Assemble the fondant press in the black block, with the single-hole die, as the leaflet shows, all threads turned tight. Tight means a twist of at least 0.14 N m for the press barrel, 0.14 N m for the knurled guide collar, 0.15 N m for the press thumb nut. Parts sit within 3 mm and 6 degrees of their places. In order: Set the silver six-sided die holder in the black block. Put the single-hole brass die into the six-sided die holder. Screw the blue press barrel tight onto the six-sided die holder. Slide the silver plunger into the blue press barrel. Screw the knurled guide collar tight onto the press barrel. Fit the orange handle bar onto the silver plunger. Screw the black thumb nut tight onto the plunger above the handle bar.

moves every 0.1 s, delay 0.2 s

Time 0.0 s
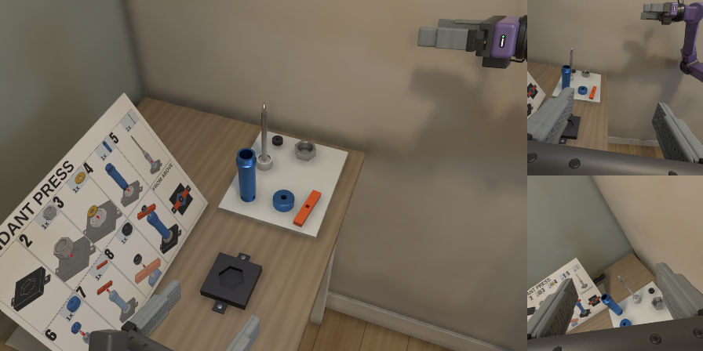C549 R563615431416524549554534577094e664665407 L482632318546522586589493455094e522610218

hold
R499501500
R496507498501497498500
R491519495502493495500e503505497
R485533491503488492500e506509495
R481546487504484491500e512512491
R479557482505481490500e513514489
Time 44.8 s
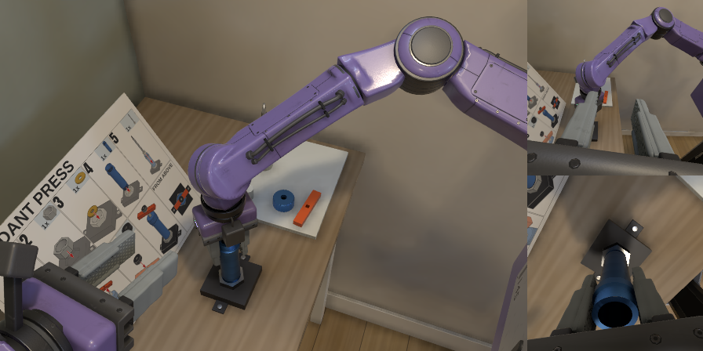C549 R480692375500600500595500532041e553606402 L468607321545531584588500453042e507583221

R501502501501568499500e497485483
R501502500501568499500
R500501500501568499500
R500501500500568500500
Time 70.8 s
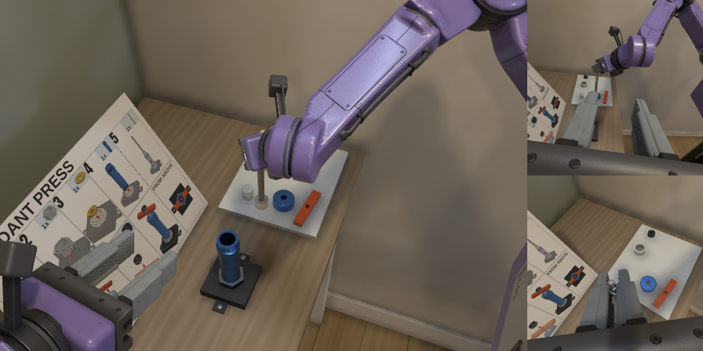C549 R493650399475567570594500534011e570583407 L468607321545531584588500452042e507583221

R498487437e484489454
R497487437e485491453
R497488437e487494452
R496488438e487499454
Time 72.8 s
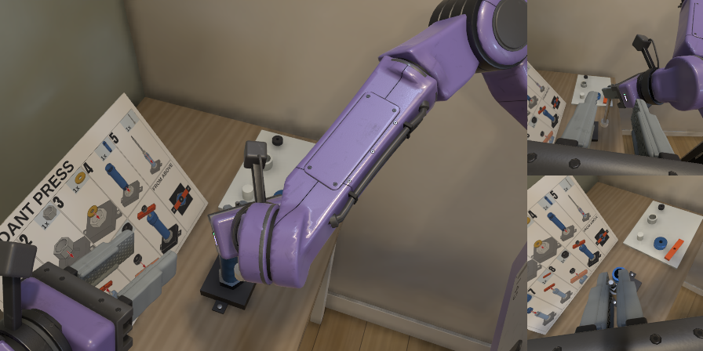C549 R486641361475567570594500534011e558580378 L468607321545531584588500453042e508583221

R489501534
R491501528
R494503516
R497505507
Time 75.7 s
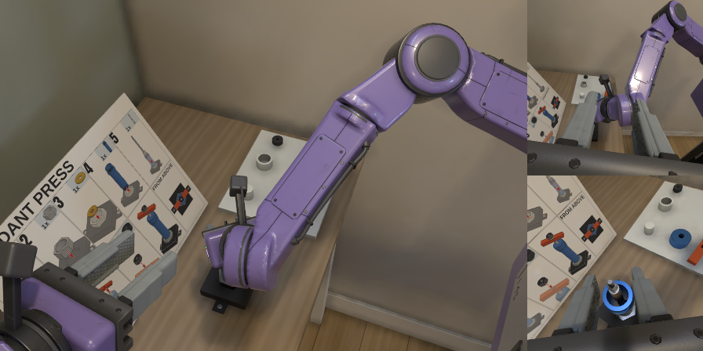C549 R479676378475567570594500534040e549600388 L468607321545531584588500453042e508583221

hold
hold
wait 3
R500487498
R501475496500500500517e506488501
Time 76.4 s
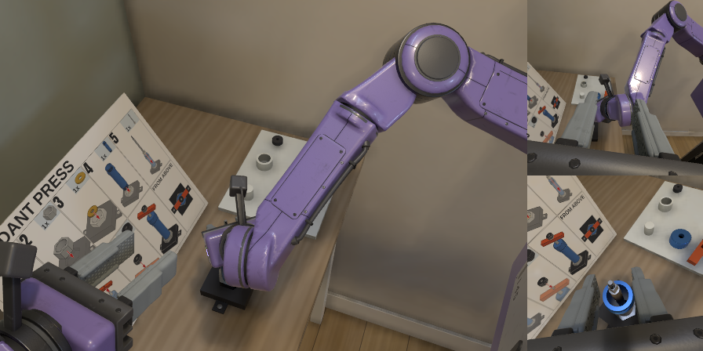C549 R479676378475567570594500534040e549600388 L468607321545531584588500453042e508583221

R502463495e509482501
R505463497499503500500e510482502
R513472513495512499500
R522485529490522498500
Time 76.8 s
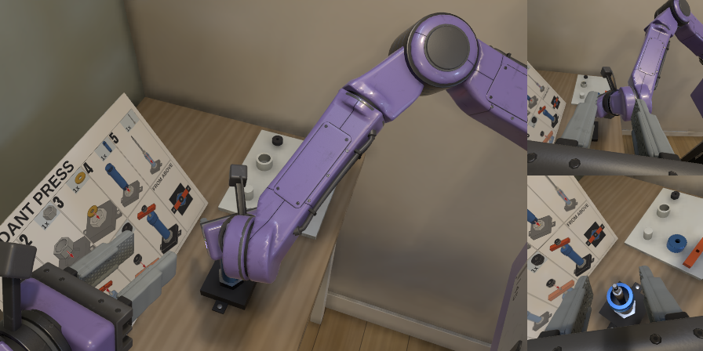C549 R480668377475567570594500534057e550596388 L468607321545531584588500453042e508583221

R528500541486530498500
R528510542484535499500e511501524
R526518539483538500500e509507525
R524521534482540502500e509510526
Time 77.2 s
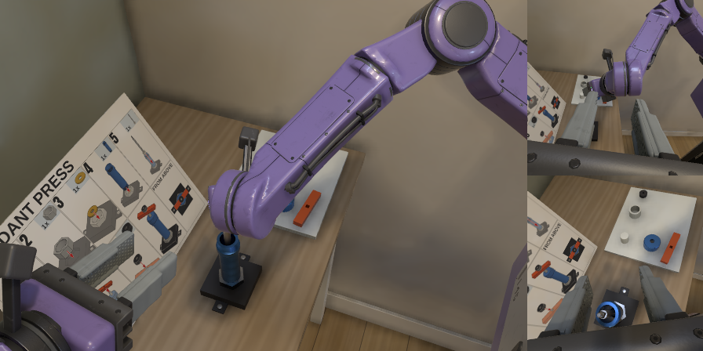C549 R487663387494576565600501508057e555591392 L468607321545531584588500453042e508583221

R522524531482541505500e511510527
R521525528483542507500e515510529
R519527528484542510500e519511532
R518530528485543512500e524512535
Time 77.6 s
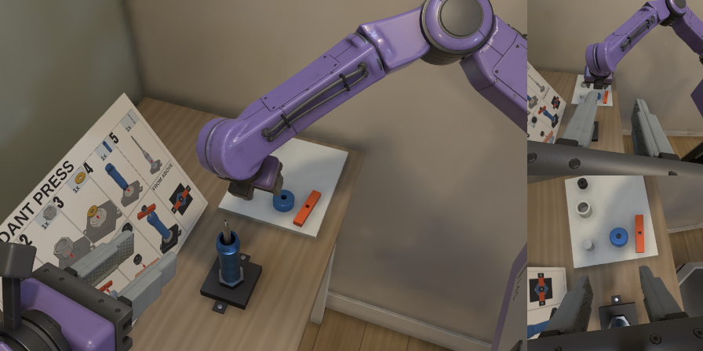C549 R495671399519588543592500460057e558593402 L468607321545531584588500453042e507583221

R516533529486545515500e529513537
R515536531488546517500e534514538
R515541532490545518500
R514544532493541518500
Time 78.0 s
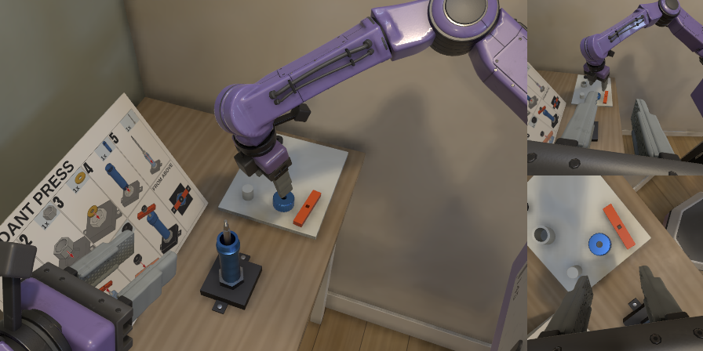C549 R501681409520597515557501418057e566598414 L468607321545531584588500453042e507583221

R511540525496532515500
R507532517498522510500
R503518508499511505500
R501508503500504502500
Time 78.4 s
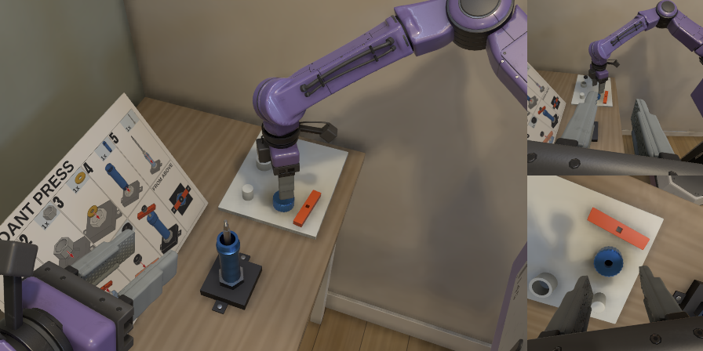C549 R506696419503600500514500401057e578603425 L468607321545531584588500453042e507583221

hold
hold
hold
R500510502500500500505
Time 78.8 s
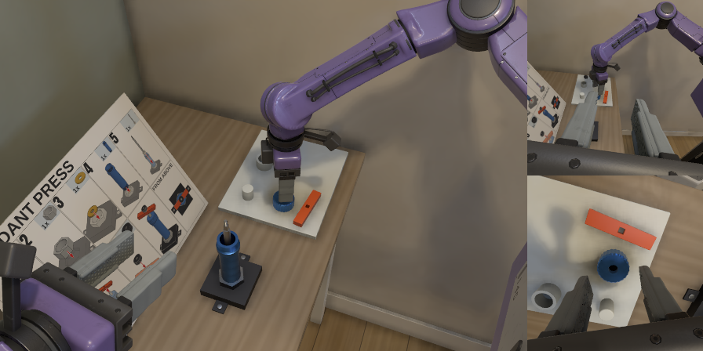C549 R506700421500600500507500400057e579604427 L468607321545531584588500453042e507583221

R499520502
R499528502e493516501
R499528501e493517501
R500524501
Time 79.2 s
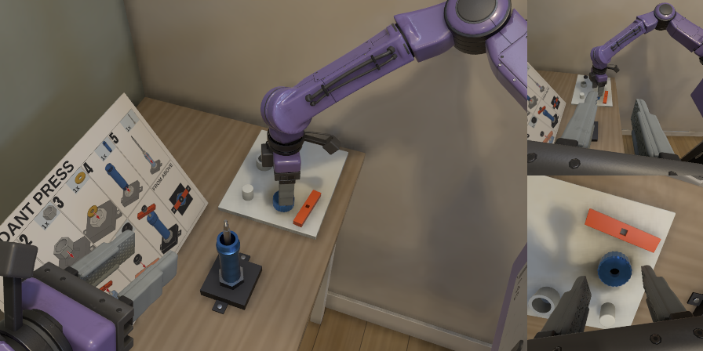C549 R506704421500600500507500400062e578606427 L468607321545531584588500453042e508583221

R500519500
R500511500
hold
hold
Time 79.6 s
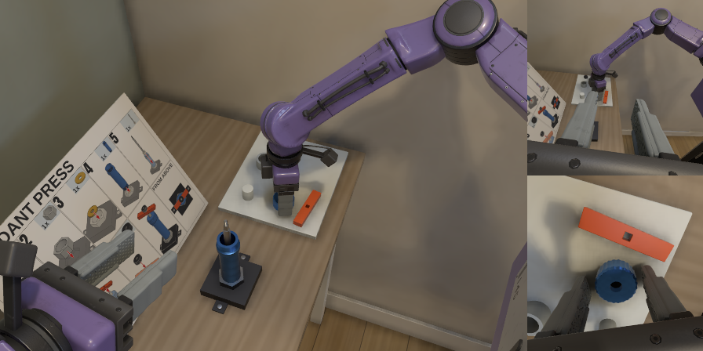C549 R506712422500600500507500400062e576611427 L468607321545531584588500453042e507583221

hold
R501499500500500500494
hold
R500500500500500500494
R500500500
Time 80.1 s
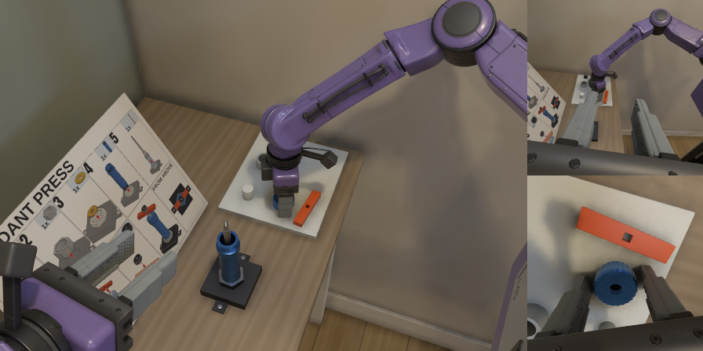C549 R506713422500600500507500400056e576611426 L468607321545531584588500453042e507583221

R500500500500500500494
hold
R500500500500500500494
hold
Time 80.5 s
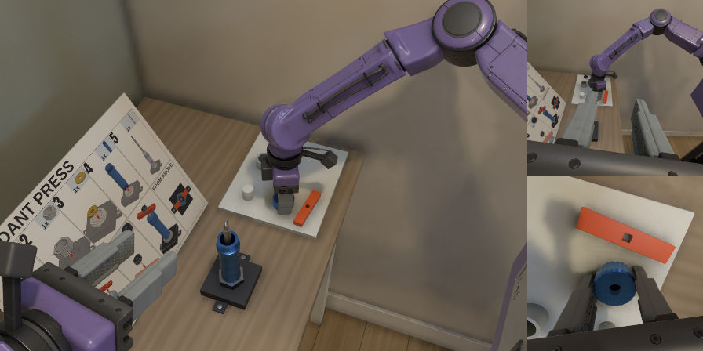C549 R506713421500600500507500400045e576611426 L468607321545531584588500453042e507583221

hold
hold
R498486496500491500500
R496473492500480500500
R492461484500461500500e507489501
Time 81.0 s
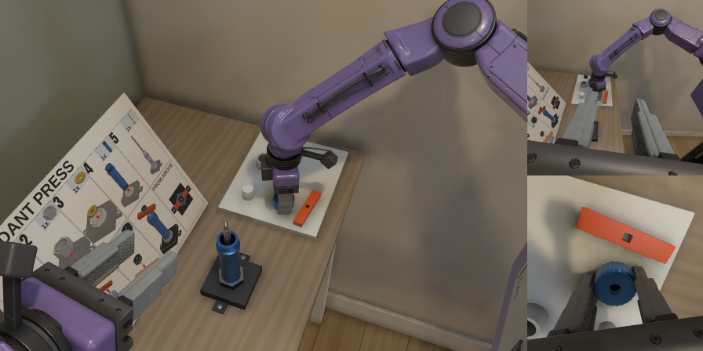C549 R506713421500600500507500400045e576611426 L468607321545531584588500453042e507583221

R490459477500447500500e504492500
R488462474500436500500e502497500
R488466474500433500500e499498499
R488470476500432500500e498501499
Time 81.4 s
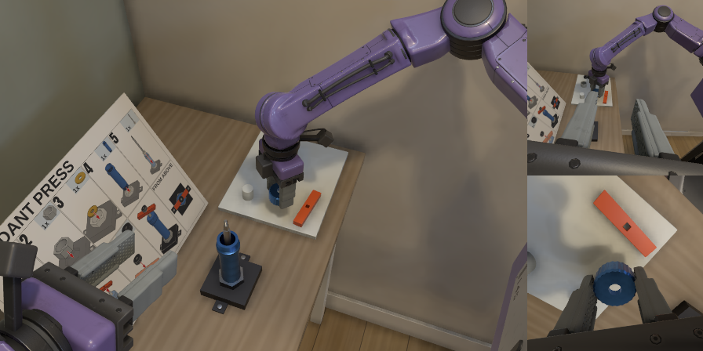C549 R503700415500600500554500416045e577608427 L468607321545531584588500453042e507583221

R489472477500433500500e495502498
R489473477500433500500e494503497
R490474477500432500500e493504497
R489474477500432500500e492504496
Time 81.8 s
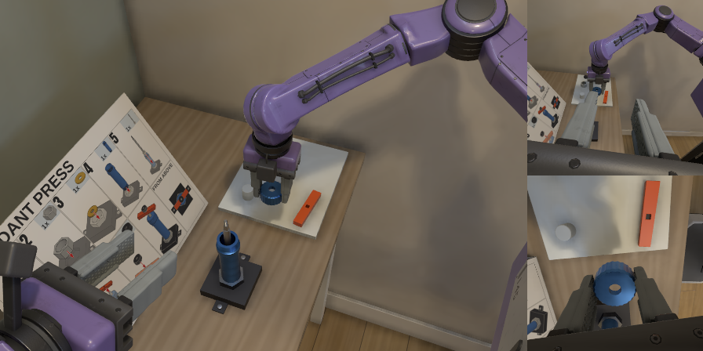C549 R499689407500600500599500483045e577608426 L468607321545531584588500453042e507583221

R489474477499432500500e490504495
R489475477499432500500e488505494
R489474477500432500500e487505493
R488474475500432500500e485505491
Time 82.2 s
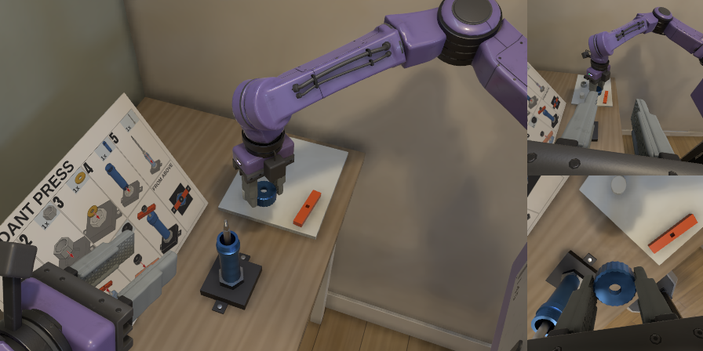C549 R495680399500600500579500562045e574609425 L468607321545531584588500453042e508583221

R487472473500433500500e484504489
R485471470500433500500e481503486
R484471468500435500500e479503483
R484477470500445500500
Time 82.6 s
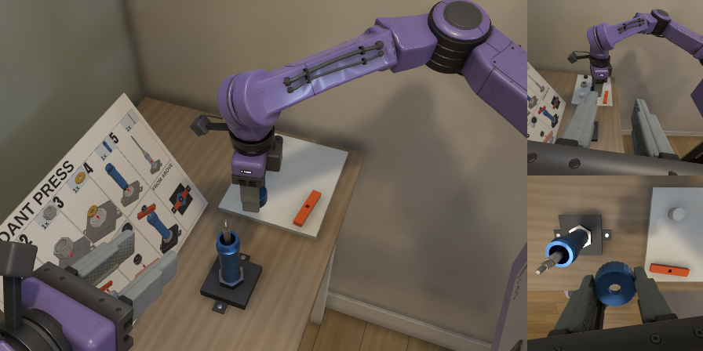C549 R491670390500600500507500600045e569611422 L468607321545531584588500453042e508583221

R486486474499459500500
R491494483499477500500
hold
hold
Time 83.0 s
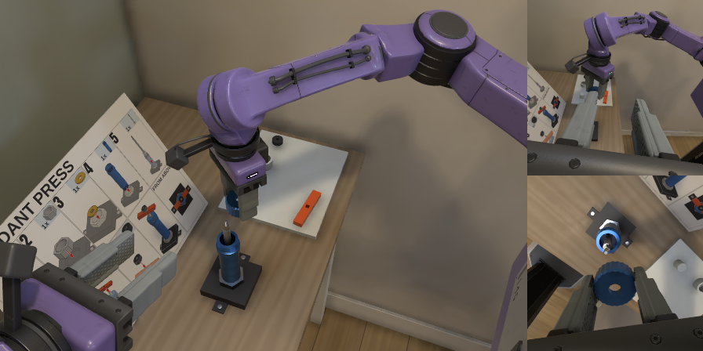C549 R486663379500600500447500585045e562612416 L468607321545531584588500453042e508583221

R500500501
hold
hold
R493504496
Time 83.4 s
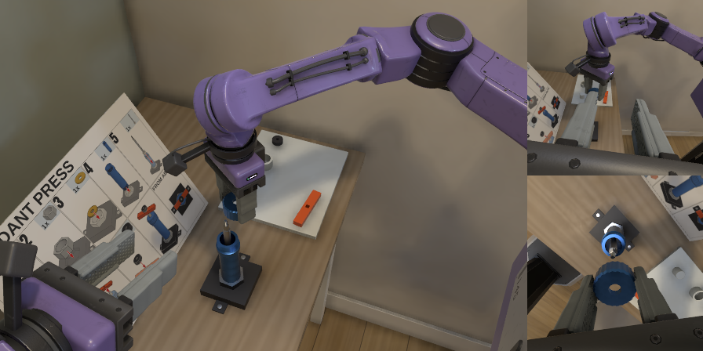C549 R485662378500600500443500582045e561612414 L468607321545531584588500453042e508583221

R487510492
R486518491
R489524494501500501500
R494525497
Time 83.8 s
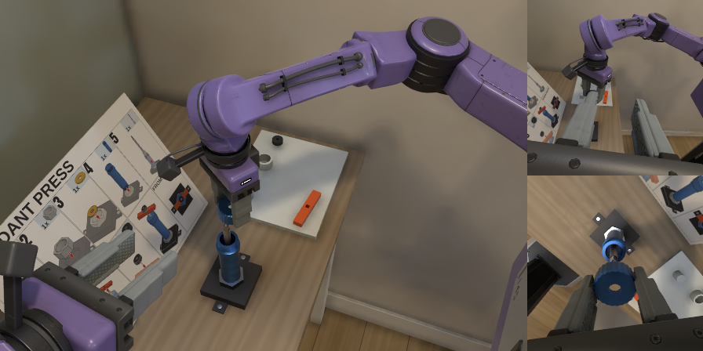C549 R482664377501600500443501582045e559613412 L468607321545531584588500453042e508583221

R498522499e499514501
R501516500
R501511500
R500508500
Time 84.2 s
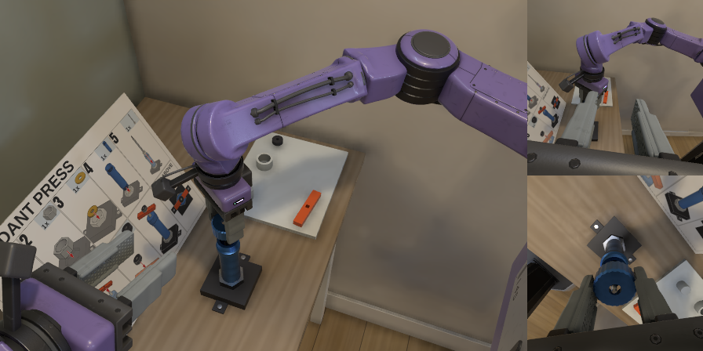C549 R480673375500600501443499582045e556617410 L468607321545531584588500453042e508583221

R500507500
R500505500
hold
hold
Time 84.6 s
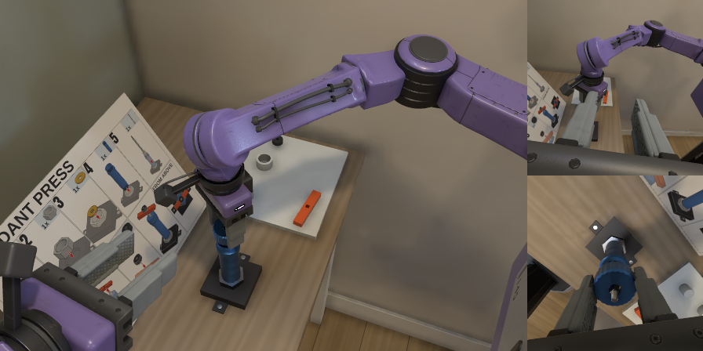C549 R480676375500600501443499582045e556619411 L468607321545531584588500453042e508583221

hold
R500504500
R500510500
R500514500
R500513500500502500500
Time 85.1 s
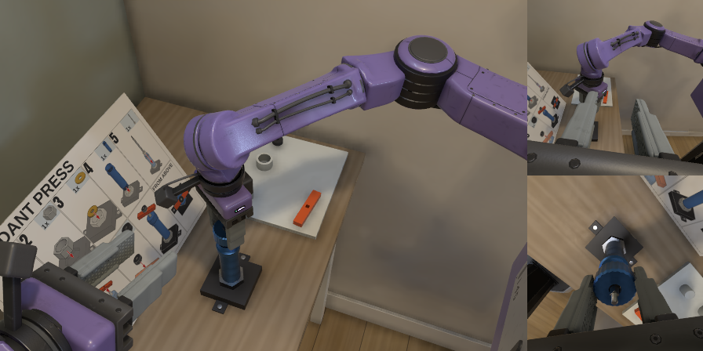C549 R480677376500600501443499582045e556620411 L468607321545531584588500453042e508583221

R500508500500517500500
R501504500500535500500e499496499
R501502500500553500500e500491499
R501502500500562500500
